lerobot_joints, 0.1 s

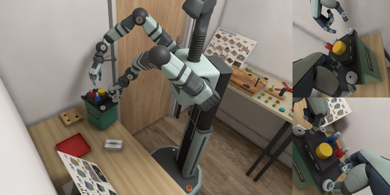R joints 140 7 -15 95 -41 -22 -44, 546 -199 270, -1 0 -100, 61 79 -1, 26, tips 12 13 104, 13 66 105, 5 36 63, -9 34 55. L joints 133 -7 57 108 45 7 5, 455 -79 239, 0 0 -100, -95 33 0, 26, tips 13 -13 104, 13 -66 106, 5 -36 62, -8 -34 56. Torso joints 829. Base. Camera 522 793 974, -21 -73 -65, -97 23 6
{"right_j1.pos": 140.1, "right_j2.pos": 7.1, "right_j3.pos": -14.8, "right_j4.pos": 95.1, "right_j5.pos": -41.2, "right_j6.pos": -22.3, "right_j7.pos": -43.6, "right_grip.pos": 32, "right_thumb_x.pos": 12.3, "right_thumb_y.pos": 12.6, "right_thumb_z.pos": 104.3, "right_index_x.pos": 12.6, "right_index_y.pos": 66.1, "right_index_z.pos": 105.3, "right_middle_x.pos": 5.3, "right_middle_y.pos": 36.5, "right_middle_z.pos": 62.6, "right_ring_x.pos": -8.7, "right_ring_y.pos": 33.9, "right_ring_z.pos": 55.5, "left_j1.pos": 133.3, "left_j2.pos": -6.6, "left_j3.pos": 56.9, "left_j4.pos": 108.2, "left_j5.pos": 44.7, "left_j6.pos": 6.5, "left_j7.pos": 5.4, "left_grip.pos": 32, "left_thumb_x.pos": 12.7, "left_thumb_y.pos": -12.6, "left_thumb_z.pos": 104.5, "left_index_x.pos": 12.7, "left_index_y.pos": -66.0, "left_index_z.pos": 105.8, "left_middle_x.pos": 5.3, "left_middle_y.pos": -36.4, "left_middle_z.pos": 62.2, "left_ring_x.pos": -8.4, "left_ring_y.pos": -33.8, "left_ring_z.pos": 55.6, "t1.pos": 829.3, "forward.pos": 0.0, "left.pos": 0.0, "turn_left.pos": 0.0}

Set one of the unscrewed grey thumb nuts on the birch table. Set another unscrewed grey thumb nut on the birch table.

{"right_j1.pos": 141.3, "right_j2.pos": 5.9, "right_j3.pos": -14.7, "right_j4.pos": 97.8, "right_j5.pos": -36.9, "right_j6.pos": -17.3, "right_j7.pos": -37.9, "right_grip.pos": 33, "right_thumb_x.pos": 12.5, "right_thumb_y.pos": 12.2, "right_thumb_z.pos": 104.2, "right_index_x.pos": 12.8, "right_index_y.pos": 66.2, "right_index_z.pos": 105.0, "right_middle_x.pos": 5.3, "right_middle_y.pos": 36.5, "right_middle_z.pos": 62.7, "right_ring_x.pos": -8.7, "right_ring_y.pos": 33.9, "right_ring_z.pos": 55.6, "left_j1.pos": 132.8, "left_j2.pos": -5.0, "left_j3.pos": 56.1, "left_j4.pos": 108.2, "left_j5.pos": 41.8, "left_j6.pos": 6.9, "left_j7.pos": 0.1, "left_grip.pos": 33, "left_thumb_x.pos": 12.8, "left_thumb_y.pos": -12.7, "left_thumb_z.pos": 104.5, "left_index_x.pos": 12.7, "left_index_y.pos": -66.3, "left_index_z.pos": 105.8, "left_middle_x.pos": 4.5, "left_middle_y.pos": -36.4, "left_middle_z.pos": 62.4, "left_ring_x.pos": -8.4, "left_ring_y.pos": -33.8, "left_ring_z.pos": 56.3, "t1.pos": 829.3, "forward.pos": -0.1, "left.pos": 0.0, "turn_left.pos": 0.0}
